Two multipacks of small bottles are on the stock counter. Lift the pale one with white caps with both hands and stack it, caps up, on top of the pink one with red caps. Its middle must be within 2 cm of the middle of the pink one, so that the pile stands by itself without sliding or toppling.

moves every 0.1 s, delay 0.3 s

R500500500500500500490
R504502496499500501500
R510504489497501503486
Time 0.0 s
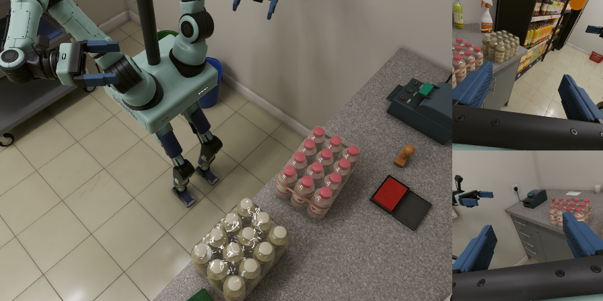C557 R433648412599507511510509401094e371641480 L518657471471516406404490528094e471637563

R521508479493501507500
R531513469490502510490
R541517459487502513500
R548521452485503515490
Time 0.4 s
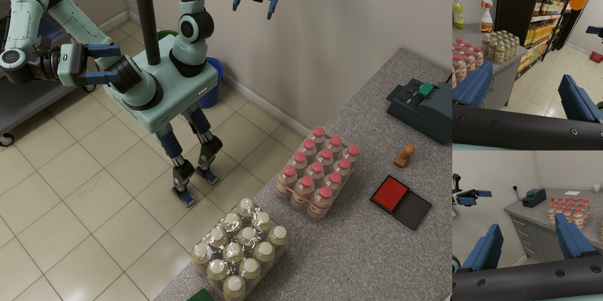C557 R435649410599509510510507401075e371641479 L518657471471516406404490528094e471637563

R552523447483504516500
R554524445482504517490
R554525444482504517500
R554525443482504518491
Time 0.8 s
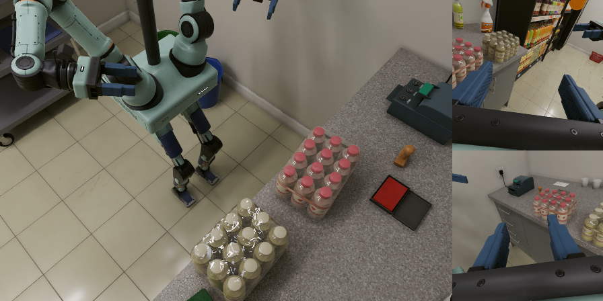C557 R446654398597523506507495400055e376637470 L518657471471516406404490528094e471637563

R553525443482504518500
R553526442482504517490
R553526443482504517500
R553526442482504517490
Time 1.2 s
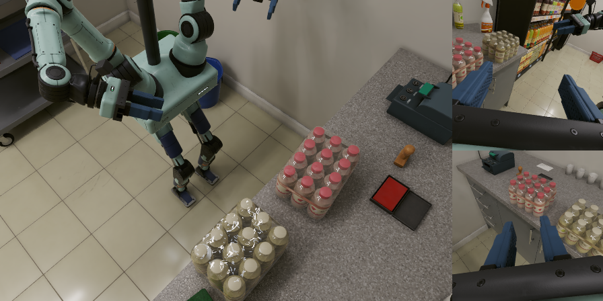C557 R463661381591541497507478403036e385634455 L518657471471516406404490528094e471637563

R553526443482504517500
R552526443482504517484
R552527443482504517500
R552527443482504517500
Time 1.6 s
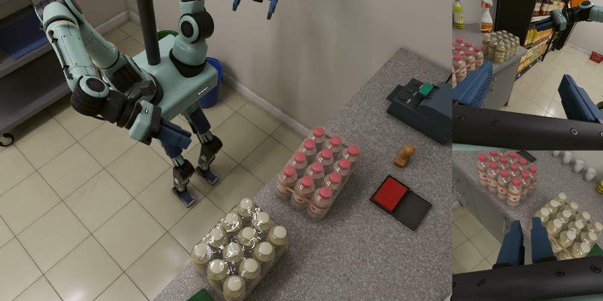C557 R479670363582556485509462408016e396634441 L518657471471516406404490528094e471637563

R552528442482504516500
R552527443482504516500
R549526446483504516500
R544524451484504514500
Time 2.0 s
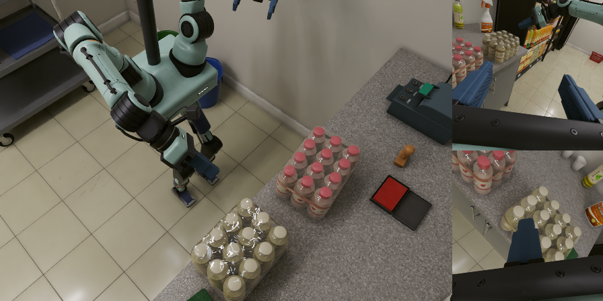C557 R494678346570566472515448416000e409639426 L518657471471516406404490528094e471637563

R536520460487504512500
R528516469489503509500
R519510479493502507500
hold
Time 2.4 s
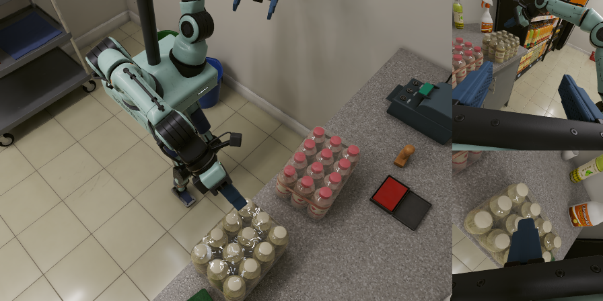C557 R507685331559570459521439424000e427649414 L518657471471516406404490528094e471637563

R505502494
hold
hold
hold
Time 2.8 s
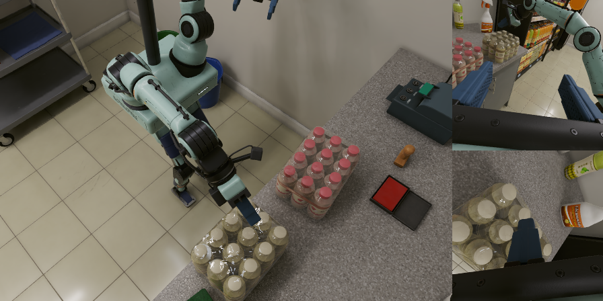C557 R515689323551571452524434429000e439658410 L518657471471516406404490528094e471637563

R500501500
R499507500
R499515500
R499524500
R499531501
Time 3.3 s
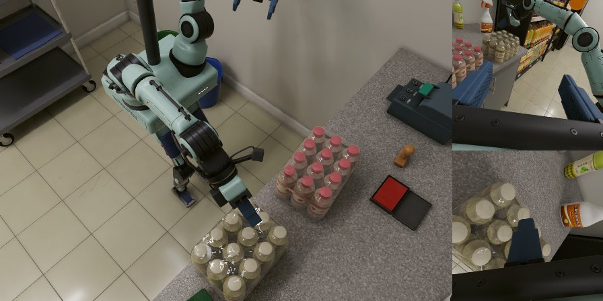C557 R515689323551571451525434429000e440658410 L518657471471516406404490528094e471637563

R499532501
R499529501
R500524501
R500520502
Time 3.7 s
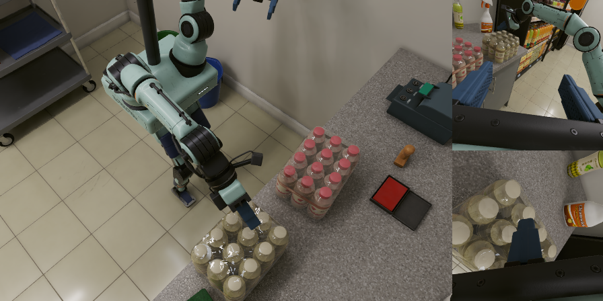C557 R515694323551571451524434429000e439658410 L518657471471516406404490528094e471637563

R500517503
R499514503
R499515503
hold
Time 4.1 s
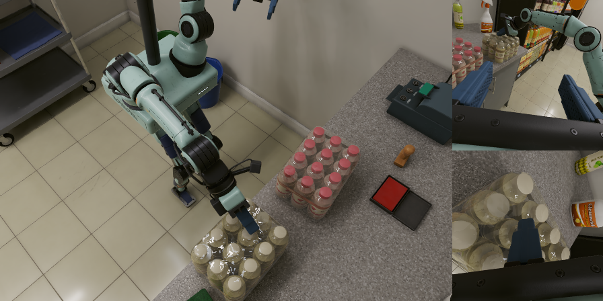C557 R515703323551571451524434429000e438657410 L518657471471516406404490528094e471637563

hold
R500515503503500502500
hold
hold
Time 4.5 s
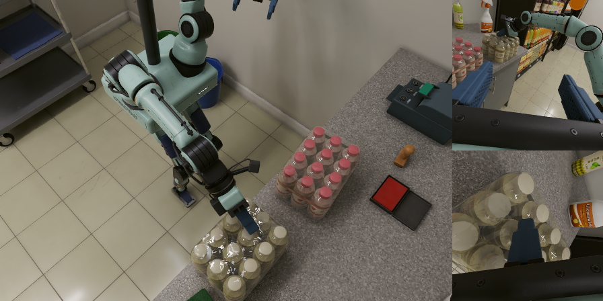C557 R515703323552569449523431431000e437656410 L518657472471516406404490528094e471637563

hold
R498518507
R495521511
R492521516
R489521520
R487521520
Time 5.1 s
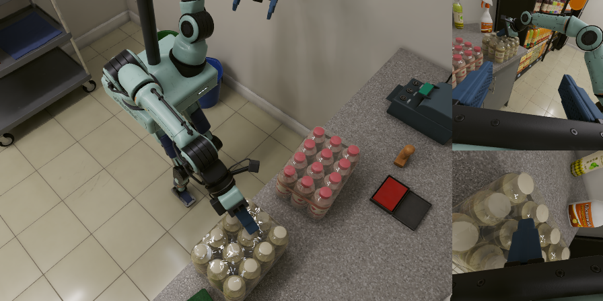C557 R515703323552568448523431432000e436656410 L518657472471516406404490528094e471637563

R487521519
R488521517
R489519515
R492509508
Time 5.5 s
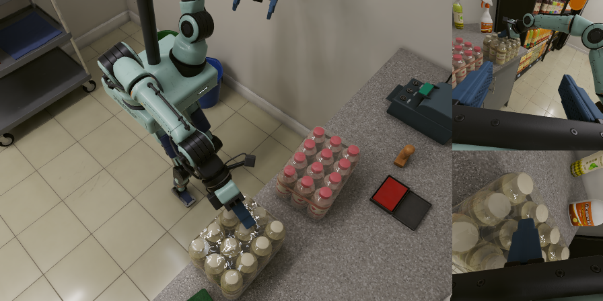C557 R513703327553567448522430432000e433652413 L518657472471516406404490528094e471637563

R496497500
R498485497
R499474496
R500468497
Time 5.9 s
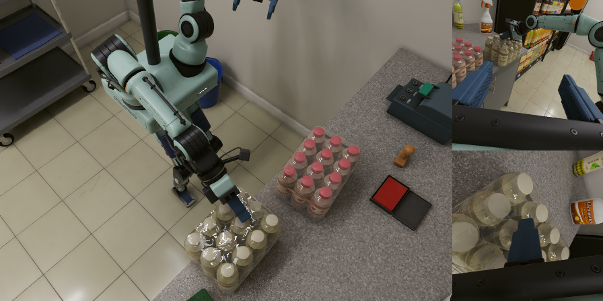C557 R510703331553567448522430432000e430649416 L518657472471516406404490528094e471637563

R501472500
R501482500
R500491500
hold
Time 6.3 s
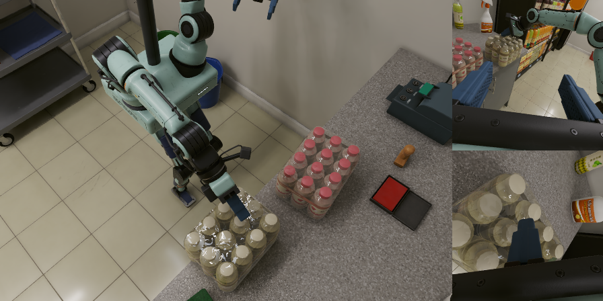C557 R510698330551570451524433429000e431649416 L518657471471516406404490528094e471637563

hold
hold
hold
R496499498499499499500 L499502491500500496489
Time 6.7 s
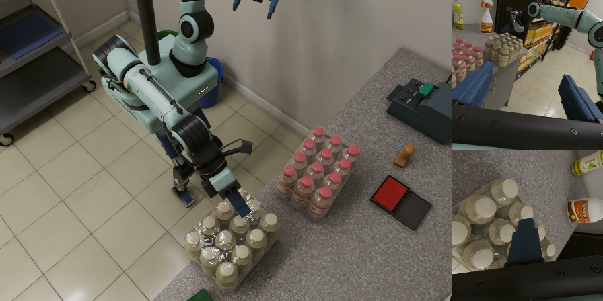C557 R510693330551571451524434429000e431649416 L518657471471516406404490528094e471637563

R492497496499497498500 L498505480500500492479
R486495493498495495500 L497509464501501486500
R481494491498493493500 L497512451501501482489
R476492489497492492500 L496515438502502477500
R473491488497491491500 L496516430502501474489
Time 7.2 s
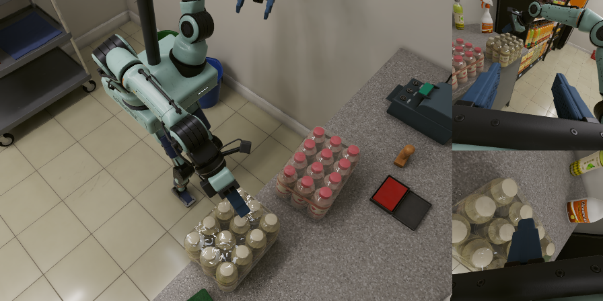C557 R509693330552570451524433430000e430649416 L518657470471516406404493528073e471637563

R470490487497490490500 L495518425502501471500
R470491486497489490500 L495519423501501470490
R469491486496489490500 L495520423501502470500
R470492486496489490500 L495521423501502470489
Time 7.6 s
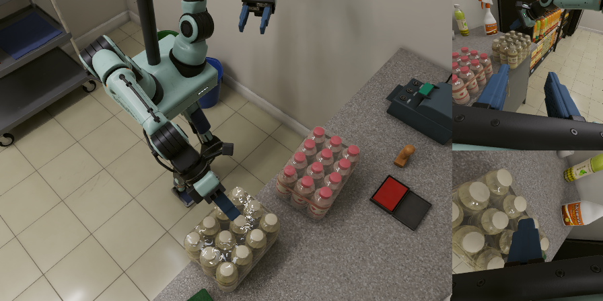C557 R503691327561565454524429433000e423648414 L517661453474524406405513529051e478635558

R470492486496490490500 L496522423501501470500
R469493487496490489500 L496522423501501470489
R469495487496490489500 L496523423502501470500
R469496487496489489500 L496523423502501471481
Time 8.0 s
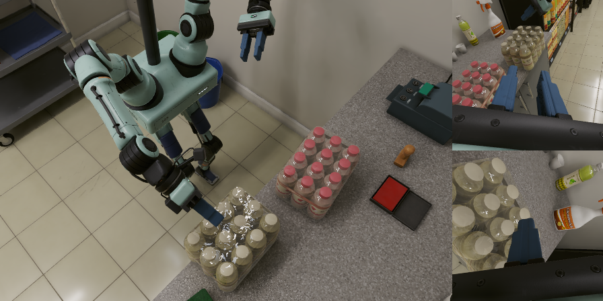C557 R493688323572556459524425439000e414649412 L516667430481532407414541532030e489634547

R470496487496489490500 L497523423501501471500
R469496487496489490500 L496523422500501471500
R469497487497490490500 L496523422500502470500
R469498487497490490500 L495523423501502470500
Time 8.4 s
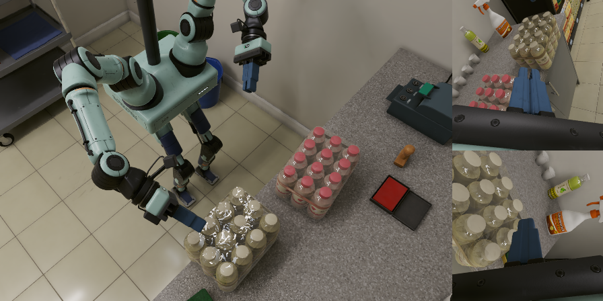C557 R484686319581546465522420444000e407652408 L514675406491539408431564535000e501635531

R471499488497491491500 L495522430501502472500
R475500490497492492500 L496520438501501475500
R480500493497493493500 L497516451500500480500
R485500495498495495500 L498512463500500485500
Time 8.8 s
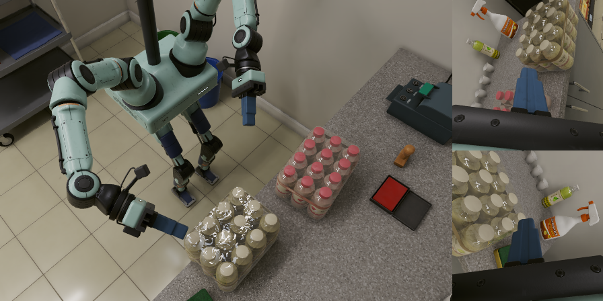C557 R475685315589536473519416450000e403658403 L513682383501541409454581536000e504639508

R490500497 L499507477500500490500
hold
R498500500500499499500
hold
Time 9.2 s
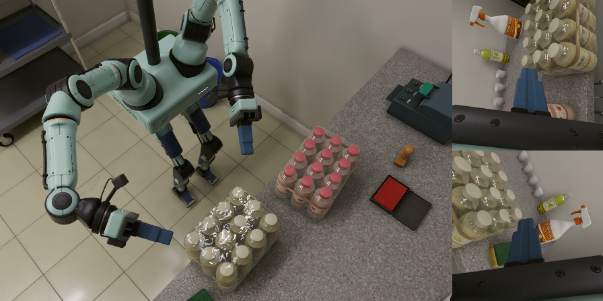C557 R468685312594528479516413454000e400665398 L512687366509541409474589537000e496642491

hold
hold
R505508496501501500500 L505508496501499498500
R509516491501503500500 L510515491502498496500
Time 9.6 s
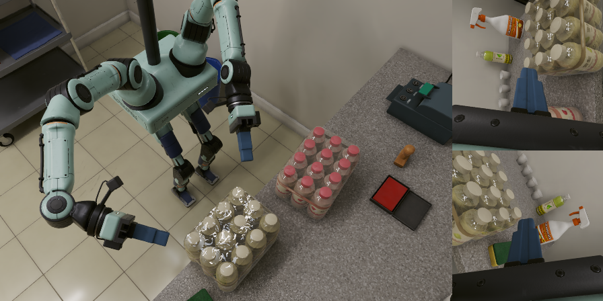C557 R466685312594527480516412454000e400667398 L512688363511540409479590537000e494644488

R515528486503504500500 L516526485504497492500
R519536482503506500500 L519533481505497489500
R521542480504506500500 L521539480506496487500
R522544481504507500500 L521541480507496485500
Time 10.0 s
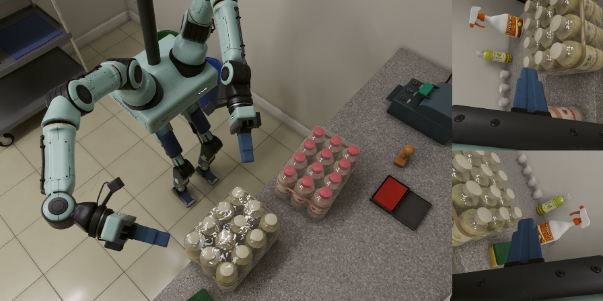C557 R467687311594527480515413454000e400668397 L513690362512541410480590538000e494644486

R521546482504507500500 L520543481507496485500
R519547483504507500500 L518544482506496486500
R516544486503505500500 L515542485504497490500
R513538489 L512537488
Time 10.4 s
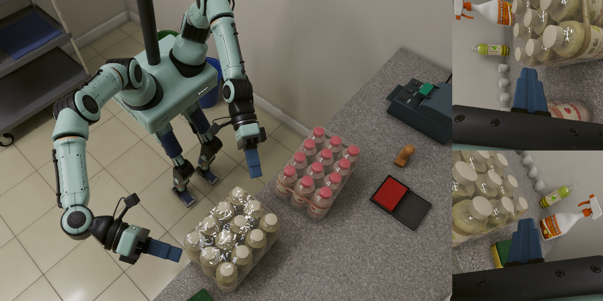C557 R473698306593528475512414450000e403674393 L519701356521544413489590543000e490650476

R510529493 L509530491
R509522497 L504522492
R509514503 L498514491
R511508509 L492507490
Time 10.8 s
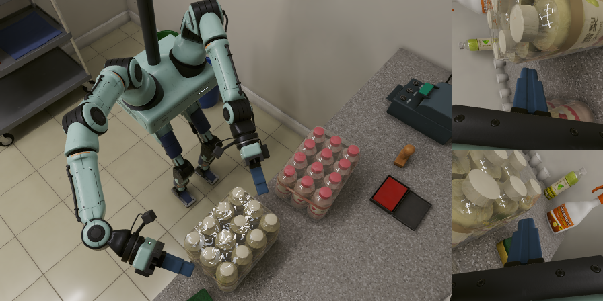C557 R478712301591528471509416446000e406682389 L524713351529546416499588547000e485658467

R514503515 L488502490
R515501518 L486499492
R513501516 L488498494500500500500
R513501516501498499500 L487498493
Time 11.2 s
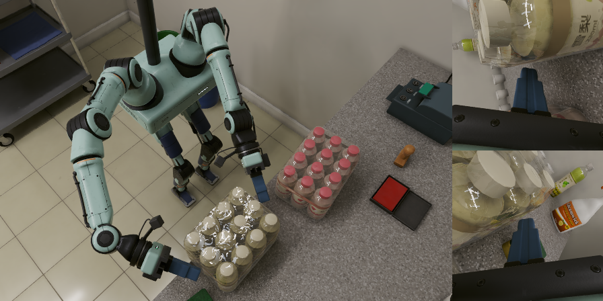C557 R481718301591529471509416446000e407684388 L524719348530545416499588547000e486663463

hold
hold
hold
hold
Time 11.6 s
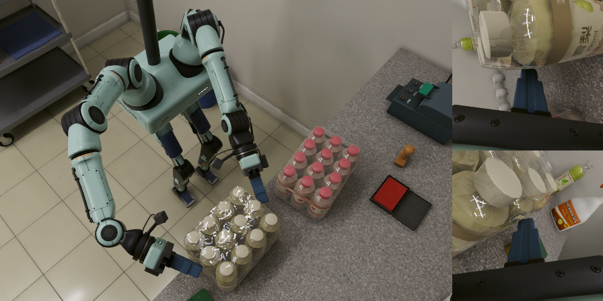C557 R482718302590529467507416447000e405680390 L524719348532546417499588548000e482663462

R515497512 L487493491
R515491512 L488485491
R515476512 L488470490
R515459513 L489452490
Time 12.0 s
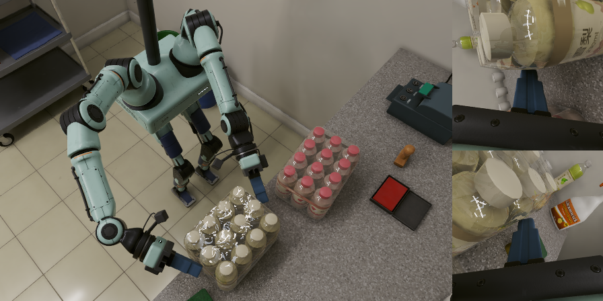C557 R482718303589529466507416447000e405679390 L524719348533546417498588548000e481664462

R515438513 L489432491
R516421516 L488419495
R519417520 L491417500
R523417521 L494418502
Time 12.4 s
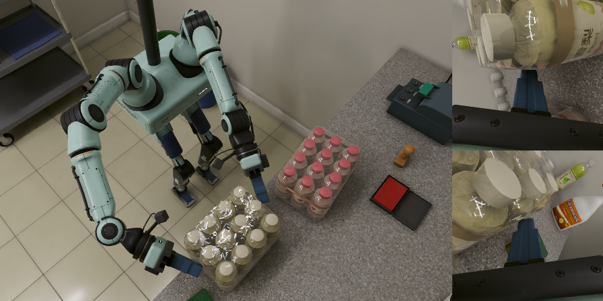C557 R482717302589531467509417445000e406678391 L525717348532549419498586551000e480663462

R527421523 L499423504
R529427526 L501429506
R529437527 L502440507
R528448526 L500450506
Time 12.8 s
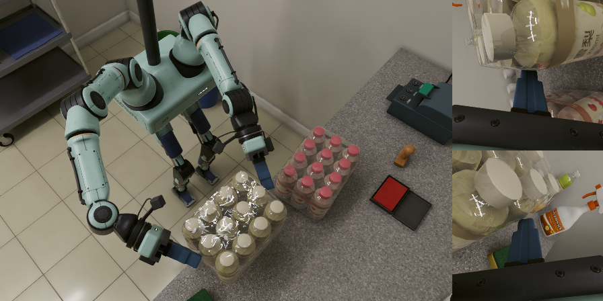C557 R483697304589532467510417446000e408670395 L526696349533549419498586551000e479658466

R523462522 L495464502
L491475498
R515480515
hold
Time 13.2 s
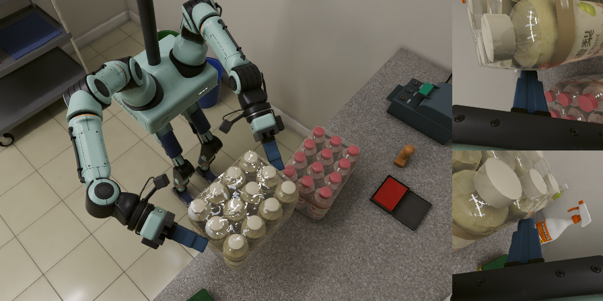C557 R487682307589532467510417446000e412664399 L530682352533549419498586551000e482655469

hold
hold
R518486518 L489486498
R524486522501495495500 L495486503495503501500
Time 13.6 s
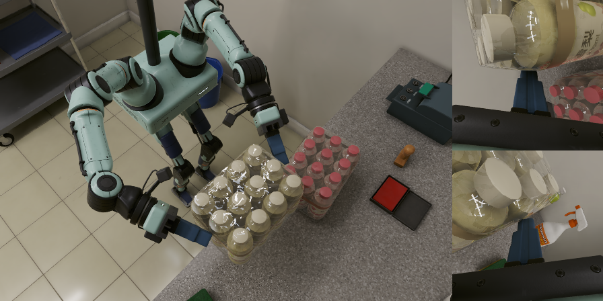C557 R489677309589532467510417446000e413663400 L532677354533549419498586551000e483654470

R533485530501494495500 L504485510
R542484537 L513485517495502501500
R551483544501493495500 L522485524495501501500
R558483550501493495500 L528484530
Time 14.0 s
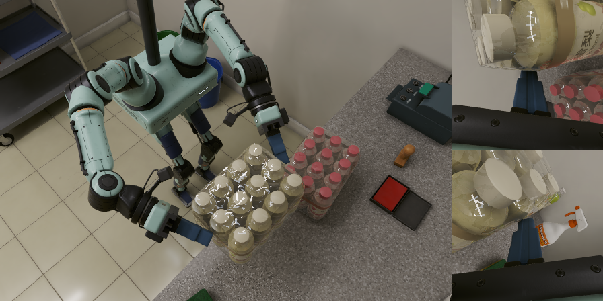C557 R490677309589532467510416446000e413662400 L533677354533549419498586551000e483654471

R563483553501492495500 L532485534496501501500
R565483555501492495500 L534486535496501501500
R565483555501492495500 L534486536496500501500
R564484556501492495500 L534488535496500501500
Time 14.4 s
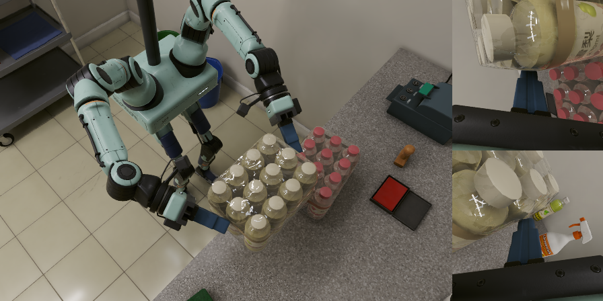C557 R501676317589532469511417446000e415658403 L543676362535548420497586551000e487650476

R564485556501492495500 L534488535495500500500
R564486556 L534489535495501500500
R564487556501492495500 L534490535495501500500
R563489555 L533491534496501501500
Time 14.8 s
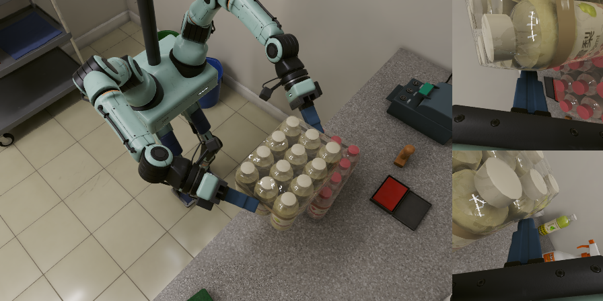C557 R515676327590532471513416446000e419655406 L556676373537549421496586551000e495645485

R559492553502492496500 L530494531496501501500
R553495549 L525497526496501501500
R544500543 L517503519
R535505536501494495500 L508507511496502500500
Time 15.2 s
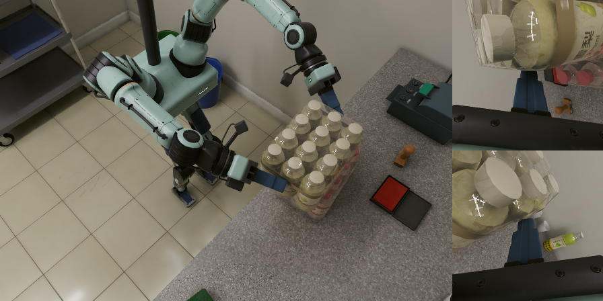C557 R531676338591532474514416447000e426654408 L571676386540548422494586550000e503644494

R525508529 L499510503
R517507523 L492510496
R512506520 L486508492
R510503519 L484506490
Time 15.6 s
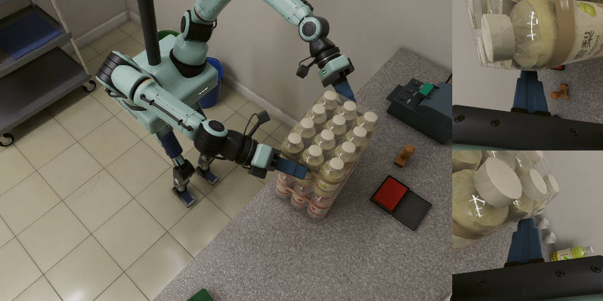C557 R545679349592532477516416447000e432656409 L583679398542548423493586550000e509644499

R510501520 L482504489
R510504519 L482503488
hold
hold
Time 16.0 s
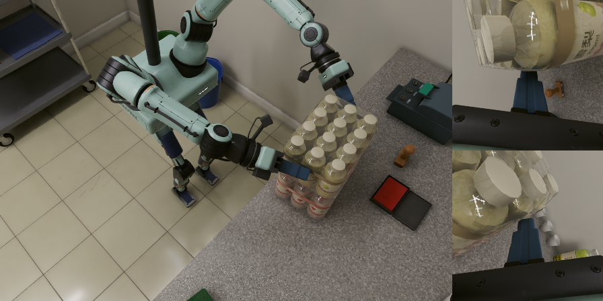C557 R547684350592530477515416448000e432657407 L585685400543548423493586550000e511645501

hold
R511504519503494500500 L483503487
hold
hold
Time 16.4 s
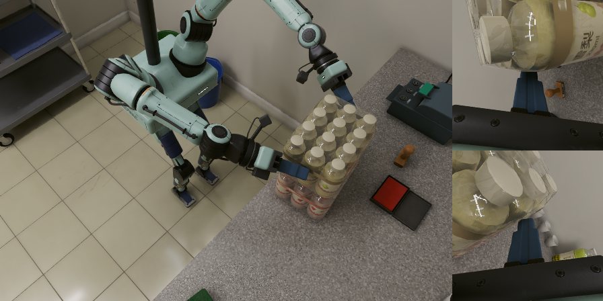C557 R547684350593528476512415448000e430658406 L585685400544545422493588547000e512645502

hold
R507503511 L489502492
R503502504 L496501496
R499501498 L501500502
R493500493 L504500508
R485497497 L498497515
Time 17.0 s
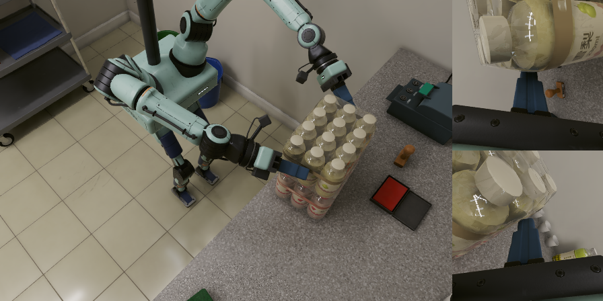C557 R547684350593528476512415448000e430658406 L585685400544545422493588547000e512645502

R475492503 L490491522
R465483517 L474483529
R457477527e454470519 L462476534500500500540
R452473532 L456473537500500500540
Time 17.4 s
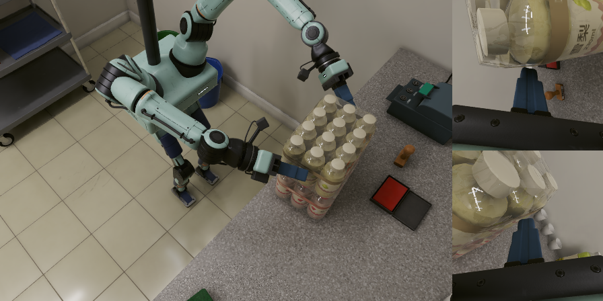C557 R546684349594528481514417447000e430660405 L585686401540546420494588547000e514645504

R451473535500500500540 L454472538500500500540
R457476533500500500540 L458476534500500501540
R463480530500499501540 L463480530500500501534
R470484525500499501540 L470485525
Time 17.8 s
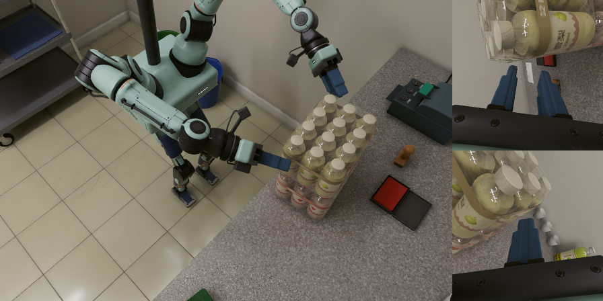C557 R534678355594528481514416447000e418652409 L576679411540545420494588547040e507639516

R475487520500499501540 L476489520
R482491514500500500517 L483492514
R489495508 L490495508
hold
